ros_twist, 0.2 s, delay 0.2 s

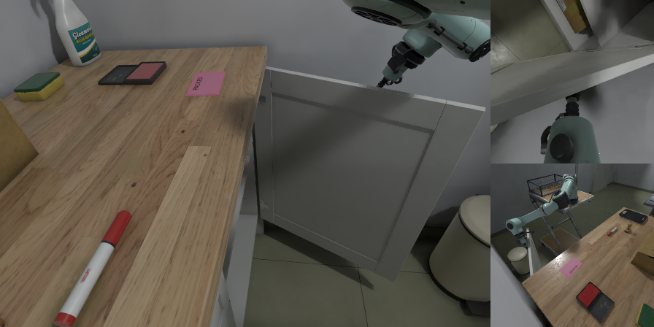R 420 -701 839, 50 -3 -87, 82 -32 48, 40. Camera 620 -4 1199, 15 -75 -65, -99 -14 -8

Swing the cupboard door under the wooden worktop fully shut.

twist: {linear: {x: 0.109, y: 0.158, z: -0.007}, angular: {x: -0.01, y: -0.16, z: 0.02}}
gripper: {position: 0.040}
